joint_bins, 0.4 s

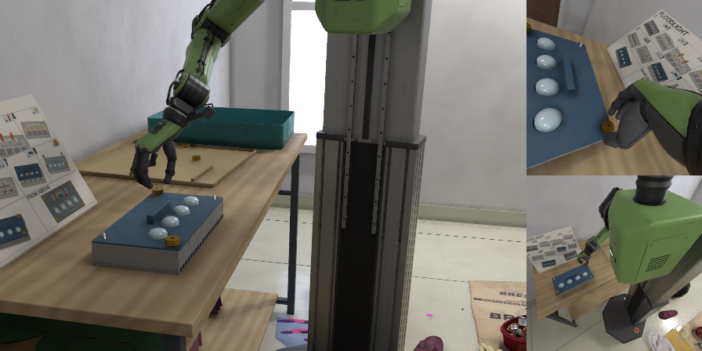R joints -44 52 118 -48 73, 284 -388 85, 0 0 -100, 89 -46 0, 32, tips 16 23 124, 24 70 125, 6 70 125, -10 40 66. Torso joints 843. Base. Camera 1269 363 461, -86 -42 -28, -44 90 2

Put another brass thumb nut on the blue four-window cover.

128 129 128 128 129 113 127 117 130 126 142 130 128 115 117 128 128 128 128 128 128 128
